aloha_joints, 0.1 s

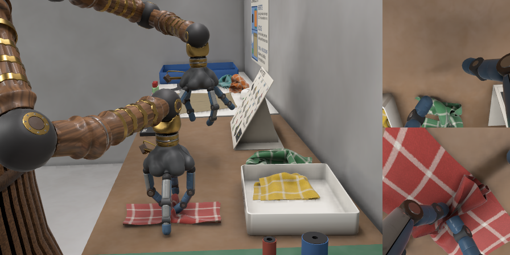R joints 64 48 -116 118 41 -91 64, 465 -150 18, 0 0 -100, 100 -1 0, 1, tips 0 -8 177, 116 0 176, 0 12 177, -116 0 177. L joints 61 76 -108 122 68 -82 15, 539 247 164, 1 0 -100, -65 76 -1, 70, tips 0 45 179, 146 0 158, 0 -45 179, -146 0 157. Torso joints 459. Base. Camera 589 -1220 522, -6 97 -26, 100 5 -4
[1.063, 1.332, -1.888, 2.127, 1.191, -1.430, 0.263, 0.36, 0.000, 0.045, 0.179, 0.146, 0.000, 0.158, 0.000, -0.045, 0.179, -0.146, 0.000, 0.157, 1.113, 0.830, -2.028, 2.057, 0.722, -1.595, 1.123, 0.01, 0.000, -0.008, 0.177, 0.116, 0.000, 0.176, 0.000, 0.012, 0.177, -0.116, 0.000, 0.177, 0.459, 0.000, 0.000, 0.000]

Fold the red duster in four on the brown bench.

[1.063, 1.332, -1.888, 2.127, 1.191, -1.430, 0.263, 0.36, 0.000, 0.045, 0.179, 0.146, 0.000, 0.158, 0.000, -0.045, 0.179, -0.146, 0.000, 0.157, 1.112, 0.829, -2.028, 2.056, 0.721, -1.596, 1.124, 0.00, 0.000, 0.012, 0.163, 0.115, 0.000, 0.177, 0.000, -0.019, 0.154, -0.116, 0.000, 0.177, 0.459, 0.000, 0.000, 0.000]
